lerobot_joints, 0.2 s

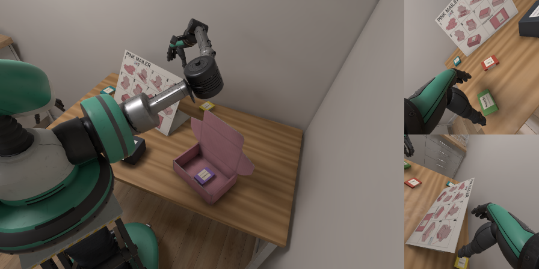R joints 41 122 -50 86 139 -58 -43, 326 -627 333, -1 1 -100, 99 13 0, 95, tips 15 -8 124, 21 102 125, 4 102 125, -12 103 122, -28 101 104. L joints 70 14 -72 66 85 -60 -33, 542 -66 125, 0 0 -100, -24 97 0, 96, tips 15 12 123, 21 -106 124, 4 -106 125, -13 -107 122, -28 -104 102. Torso joints 357. Base. Camera -503 -114 937, 51 -43 -74, -59 -81 6
{"right_j1.pos": 41.4, "right_j2.pos": 121.9, "right_j3.pos": -50.0, "right_j4.pos": 85.9, "right_j5.pos": 138.9, "right_j6.pos": -57.8, "right_j7.pos": -42.6, "right_grip.pos": 99, "right_thumb_x.pos": 15.3, "right_thumb_y.pos": -8.1, "right_thumb_z.pos": 123.8, "right_index_x.pos": 21.2, "right_index_y.pos": 102.2, "right_index_z.pos": 125.0, "right_middle_x.pos": 4.2, "right_middle_y.pos": 102.3, "right_middle_z.pos": 125.1, "right_ring_x.pos": -12.4, "right_ring_y.pos": 103.0, "right_ring_z.pos": 122.0, "right_little_x.pos": -28.0, "right_little_y.pos": 101.4, "right_little_z.pos": 103.9, "left_j1.pos": 69.9, "left_j2.pos": 14.2, "left_j3.pos": -72.1, "left_j4.pos": 66.0, "left_j5.pos": 85.0, "left_j6.pos": -59.5, "left_j7.pos": -33.0, "left_grip.pos": 100, "left_thumb_x.pos": 15.3, "left_thumb_y.pos": 12.1, "left_thumb_z.pos": 123.0, "left_index_x.pos": 21.1, "left_index_y.pos": -105.8, "left_index_z.pos": 124.2, "left_middle_x.pos": 3.8, "left_middle_y.pos": -105.9, "left_middle_z.pos": 125.1, "left_ring_x.pos": -12.5, "left_ring_y.pos": -107.0, "left_ring_z.pos": 121.6, "left_little_x.pos": -28.0, "left_little_y.pos": -104.3, "left_little_z.pos": 102.3, "t1.pos": 357.1, "forward.pos": 0.0, "left.pos": 0.0, "turn_left.pos": 0.0}

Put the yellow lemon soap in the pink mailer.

{"right_j1.pos": 39.9, "right_j2.pos": 123.4, "right_j3.pos": -52.7, "right_j4.pos": 85.6, "right_j5.pos": 137.4, "right_j6.pos": -52.3, "right_j7.pos": -36.1, "right_grip.pos": 99, "right_thumb_x.pos": 15.3, "right_thumb_y.pos": -8.1, "right_thumb_z.pos": 123.8, "right_index_x.pos": 21.2, "right_index_y.pos": 101.7, "right_index_z.pos": 125.2, "right_middle_x.pos": 4.2, "right_middle_y.pos": 102.8, "right_middle_z.pos": 125.1, "right_ring_x.pos": -12.5, "right_ring_y.pos": 103.5, "right_ring_z.pos": 122.0, "right_little_x.pos": -28.0, "right_little_y.pos": 101.9, "right_little_z.pos": 103.7, "left_j1.pos": 69.9, "left_j2.pos": 14.1, "left_j3.pos": -72.1, "left_j4.pos": 65.7, "left_j5.pos": 85.0, "left_j6.pos": -59.5, "left_j7.pos": -33.1, "left_grip.pos": 100, "left_thumb_x.pos": 15.4, "left_thumb_y.pos": 11.7, "left_thumb_z.pos": 123.0, "left_index_x.pos": 21.0, "left_index_y.pos": -106.0, "left_index_z.pos": 124.1, "left_middle_x.pos": 3.9, "left_middle_y.pos": -106.1, "left_middle_z.pos": 125.1, "left_ring_x.pos": -12.4, "left_ring_y.pos": -106.2, "left_ring_z.pos": 121.5, "left_little_x.pos": -28.4, "left_little_y.pos": -104.1, "left_little_z.pos": 102.0, "t1.pos": 357.2, "forward.pos": 0.0, "left.pos": 0.0, "turn_left.pos": 0.0}
